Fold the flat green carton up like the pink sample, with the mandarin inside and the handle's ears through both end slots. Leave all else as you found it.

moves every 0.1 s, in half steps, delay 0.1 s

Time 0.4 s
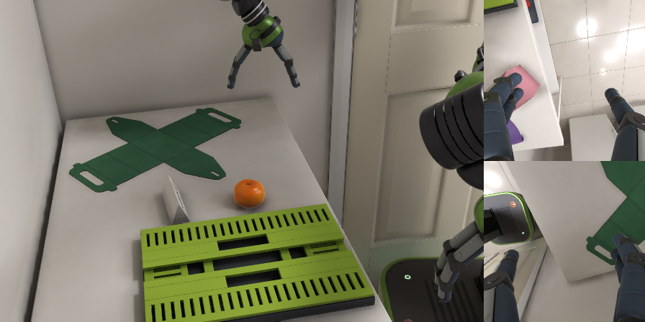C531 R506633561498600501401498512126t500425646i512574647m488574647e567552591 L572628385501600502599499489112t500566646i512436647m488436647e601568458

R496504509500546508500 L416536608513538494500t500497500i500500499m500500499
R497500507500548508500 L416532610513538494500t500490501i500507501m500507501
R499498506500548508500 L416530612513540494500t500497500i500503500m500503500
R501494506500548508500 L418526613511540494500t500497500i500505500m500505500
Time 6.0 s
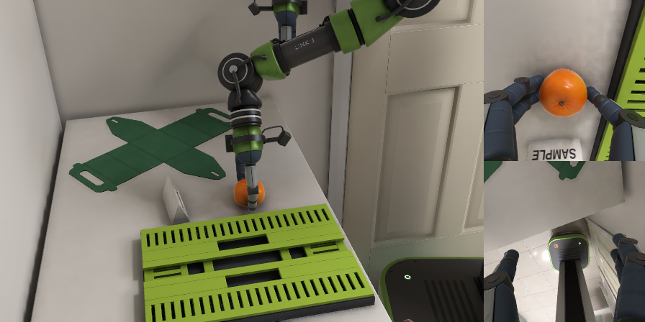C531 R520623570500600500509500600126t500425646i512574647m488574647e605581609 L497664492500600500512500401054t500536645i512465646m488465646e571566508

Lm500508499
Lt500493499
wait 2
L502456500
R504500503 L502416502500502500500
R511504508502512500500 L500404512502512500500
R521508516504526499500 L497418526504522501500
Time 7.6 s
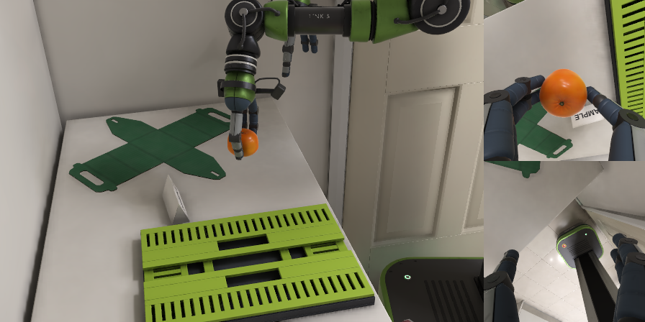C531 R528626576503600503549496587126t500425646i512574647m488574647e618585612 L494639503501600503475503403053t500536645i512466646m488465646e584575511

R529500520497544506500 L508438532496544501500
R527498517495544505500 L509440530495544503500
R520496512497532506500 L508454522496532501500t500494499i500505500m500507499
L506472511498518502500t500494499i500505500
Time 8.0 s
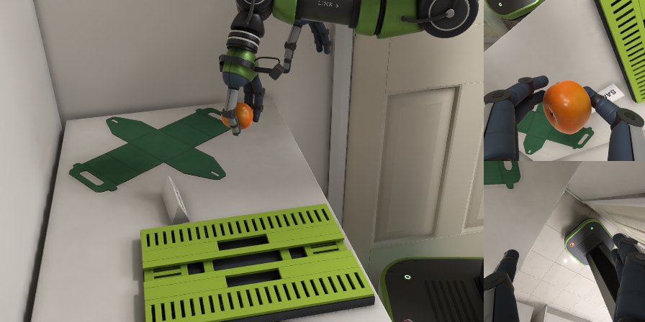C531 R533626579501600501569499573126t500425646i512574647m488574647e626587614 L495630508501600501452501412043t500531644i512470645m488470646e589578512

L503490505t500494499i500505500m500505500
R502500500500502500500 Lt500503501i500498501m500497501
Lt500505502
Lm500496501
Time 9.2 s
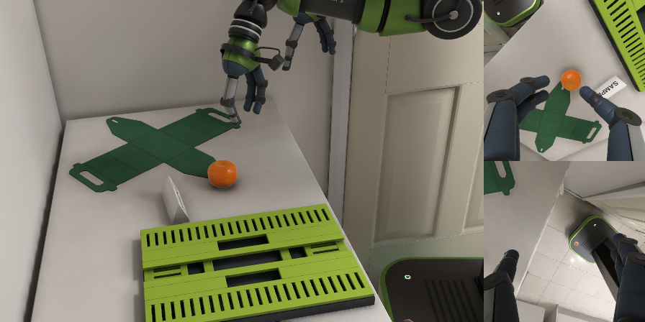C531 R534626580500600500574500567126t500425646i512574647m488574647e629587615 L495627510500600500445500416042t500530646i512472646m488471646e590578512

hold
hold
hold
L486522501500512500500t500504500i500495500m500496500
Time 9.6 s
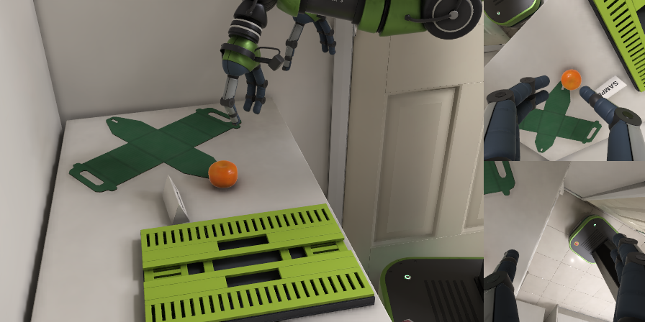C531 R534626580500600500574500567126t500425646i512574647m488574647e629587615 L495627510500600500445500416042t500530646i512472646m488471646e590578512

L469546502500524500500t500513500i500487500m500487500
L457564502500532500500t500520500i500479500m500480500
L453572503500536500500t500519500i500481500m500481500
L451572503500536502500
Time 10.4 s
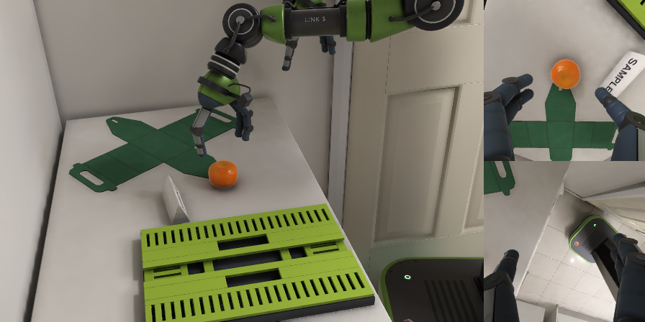C531 R534626580500600500574500567126t500425646i512574647m488574647e629587615 L483644510501600500423500436087t500553646i512449647m488449647e582574512

hold
hold
hold
L502528500t500499500i500501500m500501500
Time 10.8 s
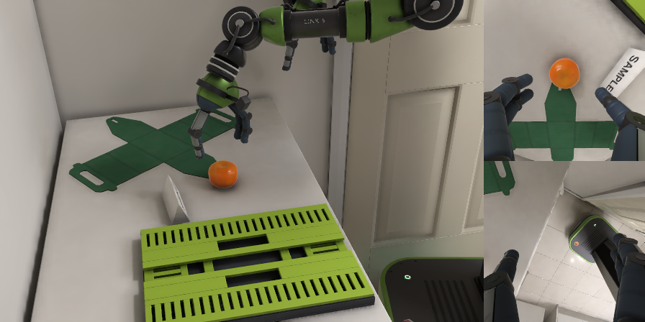C531 R534626580500600500574500567126t500425646i512574647m488574647e629587615 L483645510500600500422500437087t500553646i512449647m488449647e581573512

L502558502t500495500i500504500m500504500
L502578502t500499500i500501500m500501500
L502578502t500496500i500504500m500504500
L502572500t500500499i500501500m500501500
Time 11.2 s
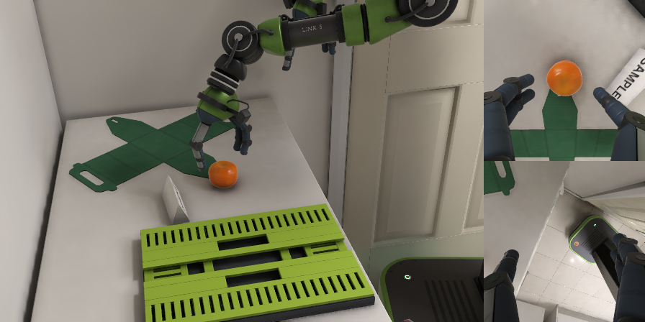C531 R534626580500600500574500567126t500425646i512574647m488574647e629587615 L483653511500600500422500437083t500550646i512451647m488451646e579572512

L502564500t500500499
L504544501t500501500i500499500m500499500
hold
L504506501
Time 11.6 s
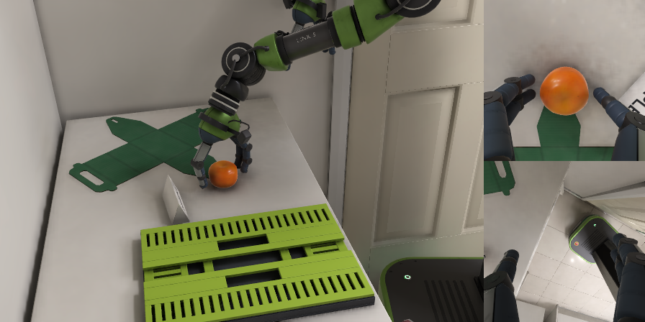C531 R534626580500600500574500567126t500425646i512574647m488574647e629587615 L483663511500600500422500437082t500550645i512452647m488452646e573568513

hold
hold
hold
Lt500492500i500509500m500509500
Lt500488500i500512500m500512500
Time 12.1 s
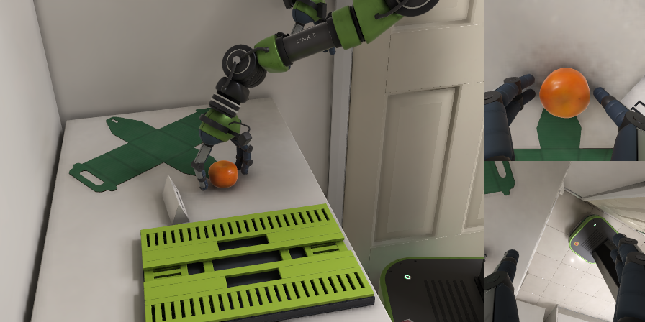C531 R534626580500600500574500567126t500425646i512574647m488574647e629587615 L483664511500600500422500437082t500550646i512451647m488451646e573567513

Lt500488500i500512500m500512500
Lt500488500i500512500m500512500
Lt500499500i500501500m500501500
Lt500496500i500503500m500503500
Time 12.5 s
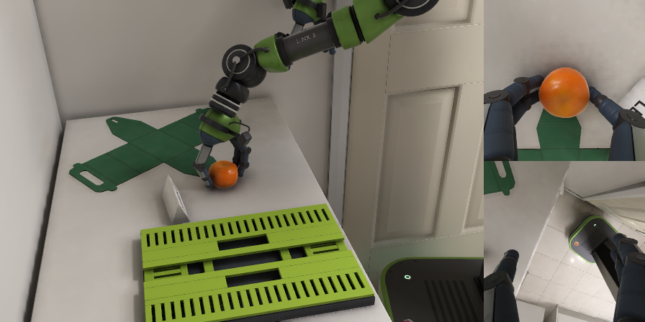C531 R534626580500600500574500567126t500425646i512574647m488574647e629587615 L483664511500600500422500437054t500537646i512465647m488465647e573567513

Lt500494498i500505499m500504499
Lt500491498i500508499m500507499
Lt500491498i500508499
Lt500492499i500509499m500506499
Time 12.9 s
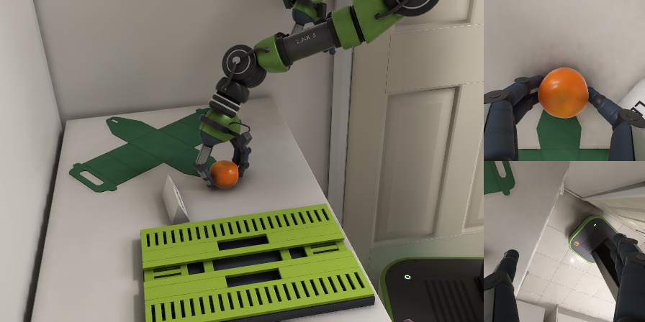C531 R534626580500600500574500567126t500425646i512574647m488574647e629587615 L483664511500600500422500437052t500535645i512465647m488467646e573567513

hold
hold
L502468500
L504438501
L511408504
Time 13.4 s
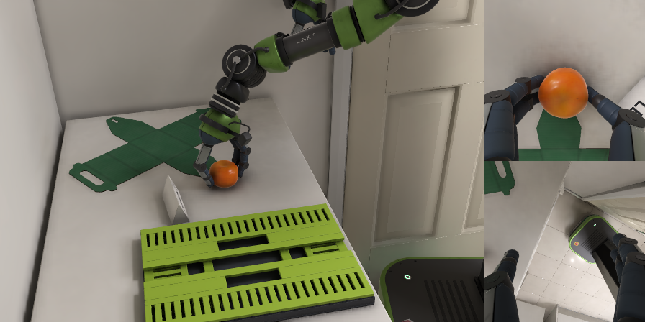C531 R534626580500600500574500567126t500425646i512574647m488574647e629587615 L483663511500600500422500437051t500534645i512466647m488467646e573568513

L521392508
L526384511
L528382511
L528384511
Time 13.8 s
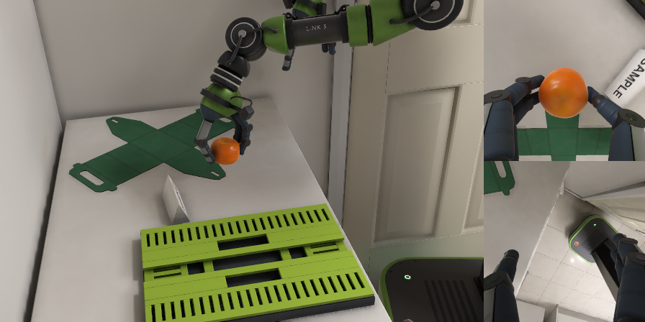C531 R534626580500600500574500567126t500425646i512574647m488574647e629587615 L485648511500600500422500437051t500534645i512466647m488468646e583574512

L528390511
L521420508
L513454505
hold
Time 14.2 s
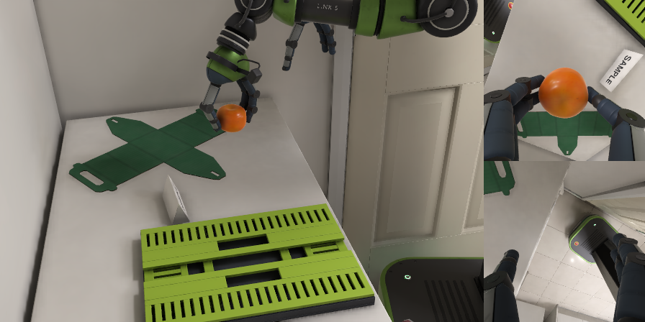C531 R534626580500600500574500567126t500425646i512574647m488574647e629587615 L489631513500600500422500437051t500534645i512466647m488468646e589577512

hold
hold
hold
hold
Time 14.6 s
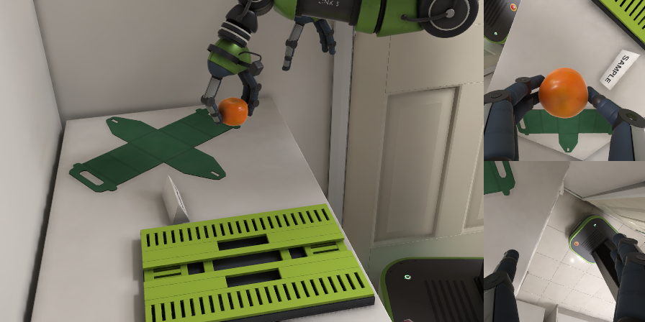C531 R534626580500600500574500567126t500425646i512574647m488574647e629587615 L489629513500600500422500437050t500534645i512466647m488468646e589577512

hold
B506503500
B516508500
L500500500 B527513500
B537518501
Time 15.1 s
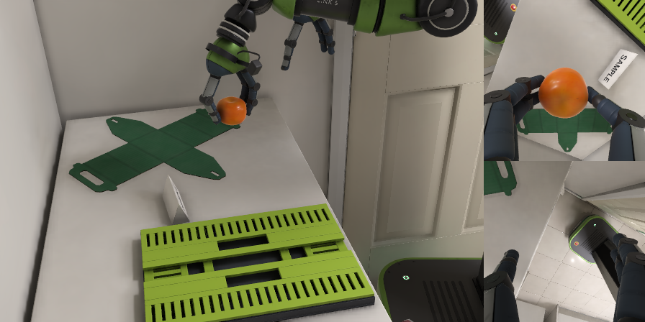C531 R532626579499600500574501567126t500425646i512574647m488574647e626587614 L488628513500600500422500437050t500534645i512466647m488468646e586577511

B545521501
B549524501
B550524500
B548524500
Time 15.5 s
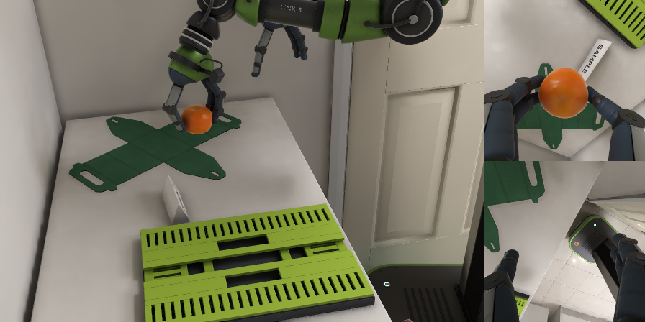C531 R510627570500600500574500567126t500425646i512574647m488574647e602587604 L465629503500600500422500437050t500534645i512466647m488468646e562577501

B544521500
B537518501
B528513501
B517508500
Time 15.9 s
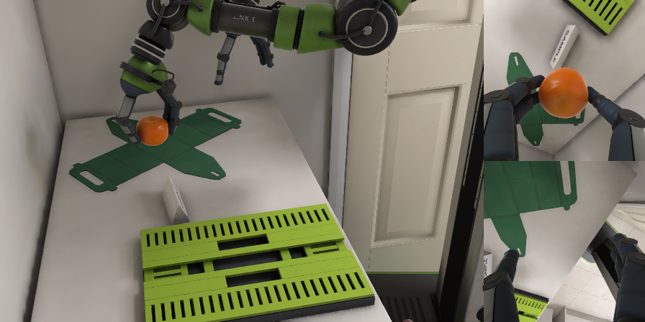C531 R492626562500600500574500567126t500425646i512574647m488574647e586587597 L448629495500600500423500437050t500534645i512466647m488468646e547578494

hold
hold
hold
hold
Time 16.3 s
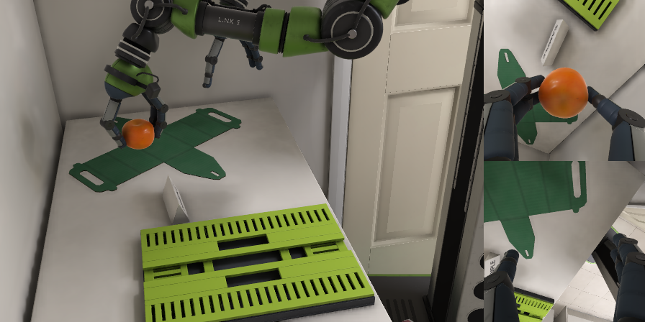C531 R489626561500600500574500567126t500425646i512574647m488574647e585587596 L445629494500600500423500437050t500534645i512466647m488468646e545578493

hold
hold
hold
hold
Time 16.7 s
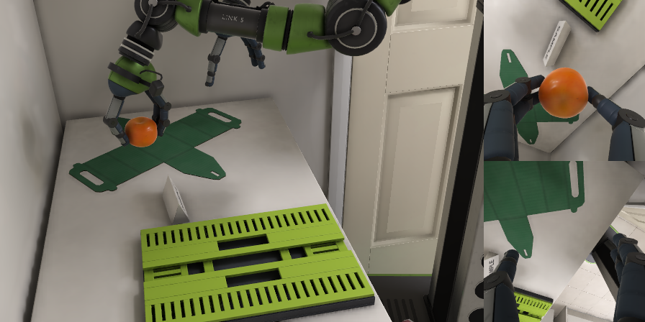C531 R490626561500600500574500567126t500425646i512574647m488574647e585587596 L445629494500600500423500437050t500534645i512466647m488468646e545577494

hold
hold
hold
hold
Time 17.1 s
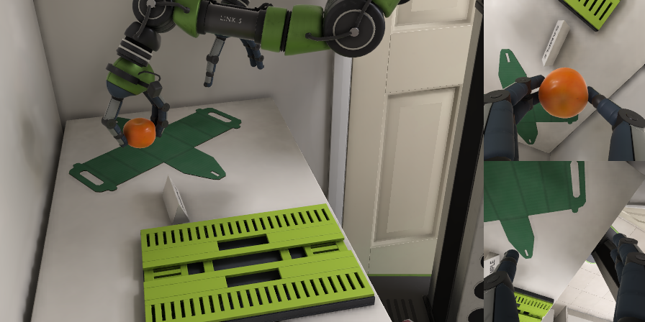C531 R490626561500600500574500567126t500425646i512574647m488574647e585587596 L445629494500600500423500437050t500534645i512466647m488468646e545577493

hold
hold
R502506500e498506500 L502504500e498506500
R504518501e498520500 L504518501e498520500
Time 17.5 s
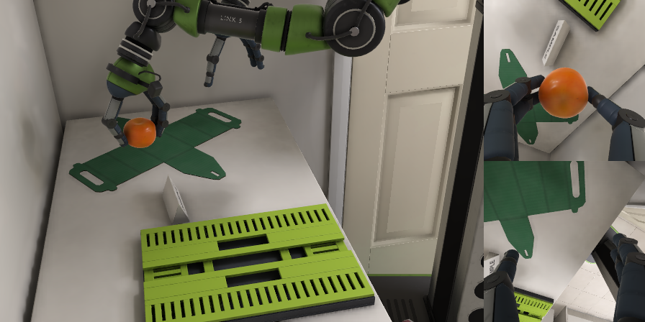C531 R489626561500600500574500567126t500425646i512574647m488574647e585587596 L445629494500600500423500437050t500534645i512466647m488468646e545577494

R504538501e498538500 L504536501e498536500
R504554501e498550500 L504554501e498548500
R502566500e498556500 L502564500e498554500
R502564500e498556500 L502562500e498556500
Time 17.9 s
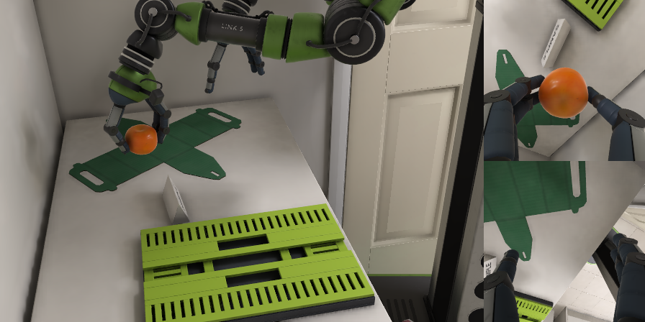C531 R490631561500600500574500567126t500425646i512574647m488574647e585591596 L445634494500600500422500437050t500534645i512466647m488468646e545582494

R502558500e498556500 L502556500e498556500
R502544500e496556499 L502542500e496554499
Re494540499 Le496538499
L502510500
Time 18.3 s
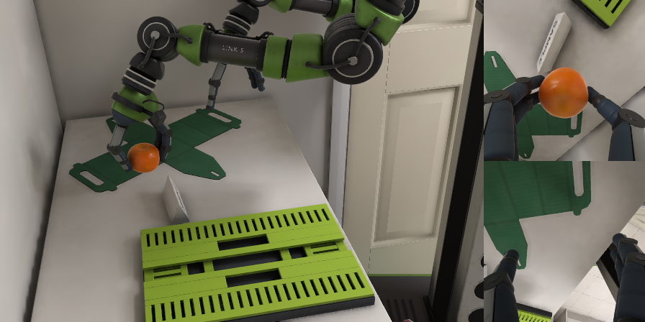C531 R490641561500600500574500567126t500425646i512574647m488574647e585601596 L445644494500600500422500437050t500534645i512466647m488468646e545591494

hold
hold
hold
hold
hold
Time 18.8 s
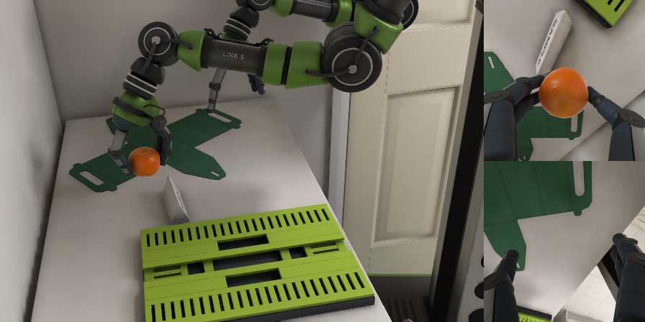C531 R490643561500600500574500567126t500425646i512574647m488574647e585603596 L445645494500600500423500437050t500534645i512466647m488468646e545594494

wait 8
R511504508502498500500t500508500i500492500m500492500 L493490537502506500500
R517510519502496502500t500512500i500488500m500488500 L484482574502510500500
R522514533503494505500t500511500i500489500m500489500 L481484608502516500500
R524516545503494507500t500510499i500490499m500490499 L487494622500518498500
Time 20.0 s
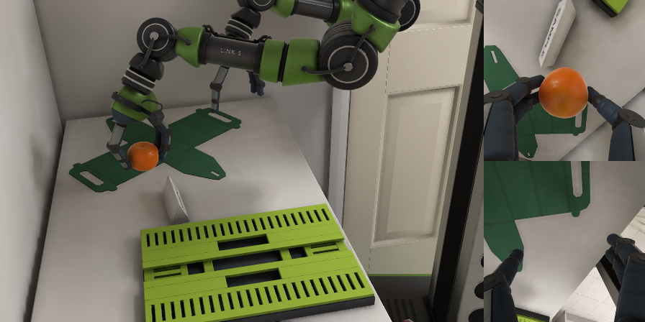C531 R491644563499600501573500568110t500436646i512563647m488563647e587603597 L443644503500600501420501440050t500534645i512466647m488468646e542592496

R524514554505496507500t500511500i500489500m500489500 L496510626499522496500
R525516560t500511500i500489500m500489500 L505522625499522494500
R527518562503500505500t500512500i500488500m500488500 L509532624499524496500
R530522565502502502500t500511498i500489497m500489497 L511536622499526496500
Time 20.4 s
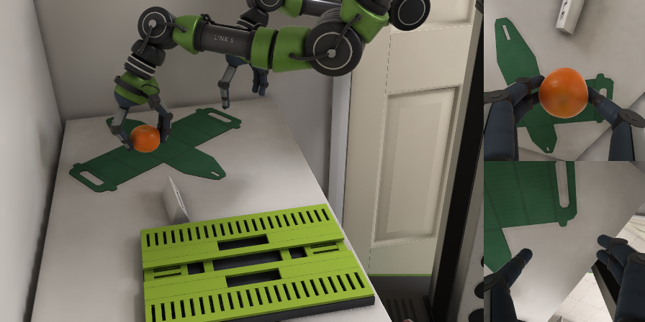C531 R494646571496600502572501570088t500447646i512552647m488552647e592604598 L443646521503600500414502449050t500534645i512466647m488468646e539590502

R535528564500504500500t500511494i500489493m500489493 L509532622500528500500
R539534560498506498500t500512487i500488486m500488486 L509526624500530502500
R542540557497508493500t500512486i500488487m500488487 L506518625501530506500
R542540549495510493500t500511490i500489491m500489491 L506516619503530507500
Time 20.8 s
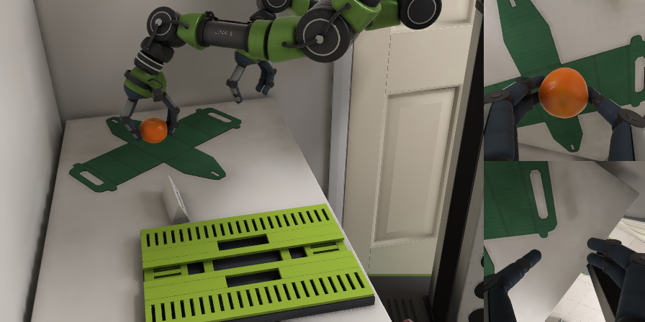C531 R500651581496600502573501568057t500462637i512536637m488536637e600603599 L444651540503600499407502463050t500534645i512466647m488468646e537586510

R532530533495508493500t500511495i500489496m500489496 L502536586503522507500
Rt500510498i500490498m500490498 L501562547
Rt500506499i500494499m500494499 L501566516
Rt500506500i500495500m500495500 L504554503
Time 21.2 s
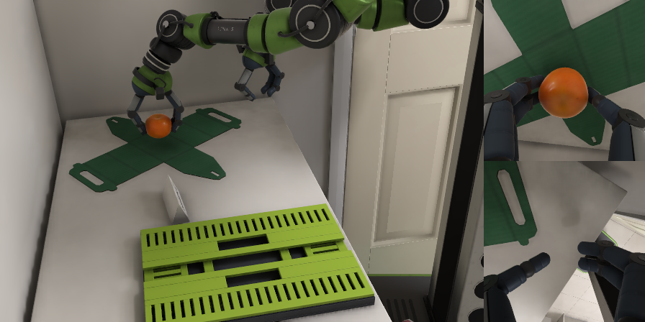C531 R504656587500600500576500565031t500475630i512523631m488523631e604603598 L444658554500600499404500474050t500534645i512466647m488468646e534583517

Rt500503499i500498500m500498500 L502530498502500500500
Rt500509496i500494498m500494498
Rt500503498i500498499m500498499
Rt500508496i500494497m500494497
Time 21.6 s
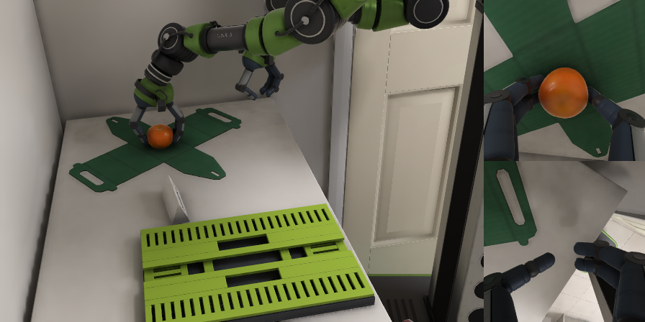C531 R504656587500600500576500565020t500482628i512519630m488519630e604603598 L444664554500600500403500474050t500534645i512466647m488468646e533581518

Rt500497502i500501501m500501501
hold
hold
hold
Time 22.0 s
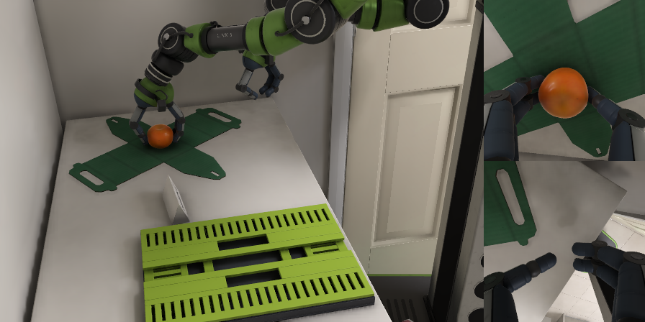C531 R504656587500600500576500565020t500481629i512518630m488518630e604603598 L444664554500600500403500474050t500534645i512466647m488468646e532581518

R501500496 L500498498
hold
L501498496
hold
hold
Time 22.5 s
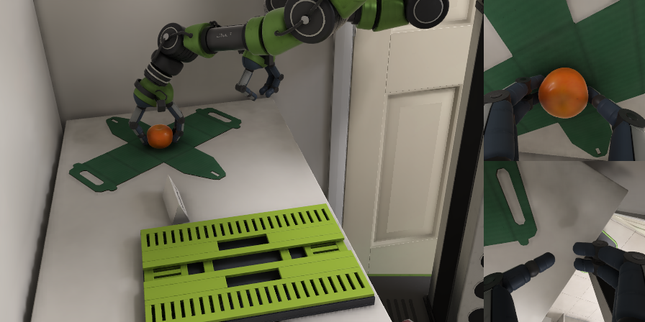C531 R504656586500600500576500565022t500480629i512519630m488519630e604603598 L444664554500600500403500474050t500534645i512466647m488468646e532580518

hold
Lt500494500i500508498m500505500
Lt500500502i500502501m500499502
Lt500512504i500491502m500486503
L502500498t500529503i500474503m500467502
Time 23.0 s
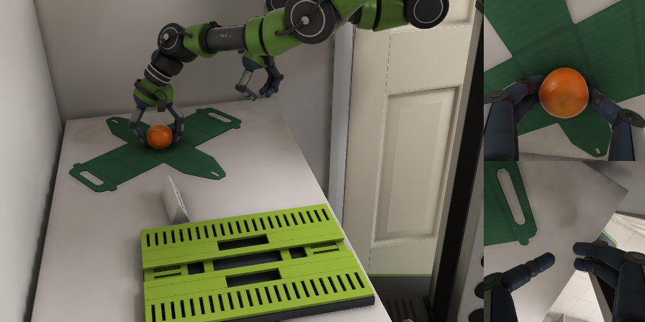C531 R504656586500600500576500565022t500480629i512519630m488519630e604603598 L444664554500600500403500474051t500535646i512466646m488468647e532580518

Lt500537498i500463499m500464499
Li500470498m500475498
Lt500515497i500483497m500487497
Li500493498m500493498
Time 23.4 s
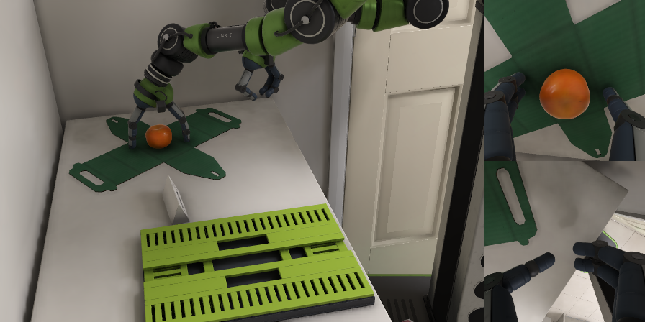C531 R504656586500600500576500565022t500480629i512519630m488519630e604603598 L444664554500600500403500474124t500572646i512430648m488431648e532580518

Lt500502500m500496499
hold
L502506498
L502514498
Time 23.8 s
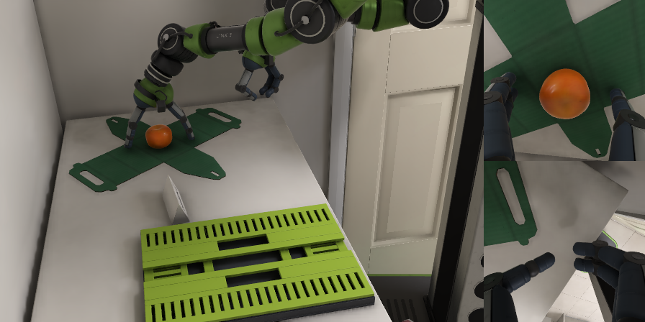C531 R504656586500600500576500565022t500480629i512519630m488519630e604603598 L444664554500600500403500474126t500575646i512426646m488426647e532580518

L502516498
L502516498
L504514499
L509516498
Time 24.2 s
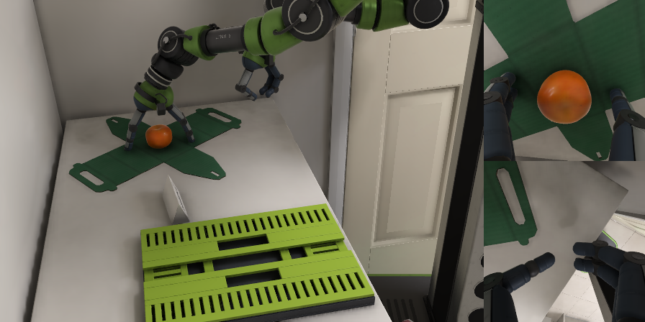C531 R504656586500600500576500565022t500480629i512519630m488519630e604603598 L443666554500600500403500474126t500575646i512425646m488425646e531579519

L519514496i500501501
L530512492500502500500
L545512488t500499500i500501501
L556512482
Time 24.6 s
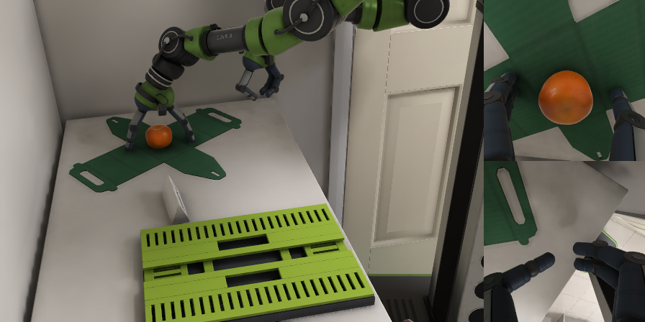C531 R504656586500600500576500565022t500480629i512519630m488519630e604603598 L444666554500600501403500474126t500576645i512426647m488426647e532580518

L565512480498504500500
L567512478
L567512480t500497501
L567512480500504502500i500501500
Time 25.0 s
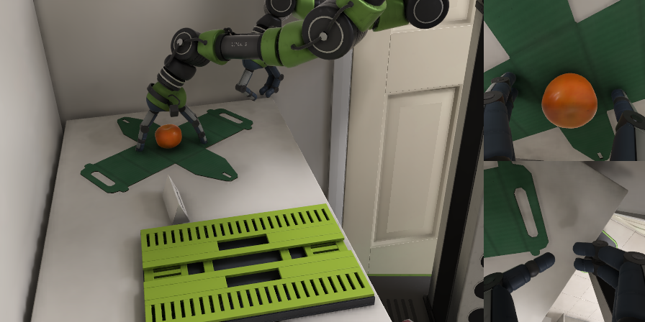C531 R504656586500600500576500565022t500480629i512519630m488519630e604603598 L452666552500600501403500476126t500577645i512426647m488426647e541588514

L567512480t500496501
L567512480
L565512480498504500500
L563512481t500496502i500502501
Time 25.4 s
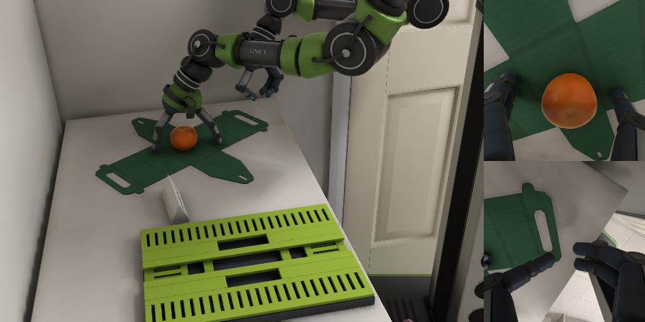C531 R504656586500600500576500565022t500480629i512519630m488519630e604603598 L462666549500600501403500477126t500576644i512425646m488425646e553595508

L554512484m500501500
L543512486
L531512490i500502501
Lt500495503m500501501
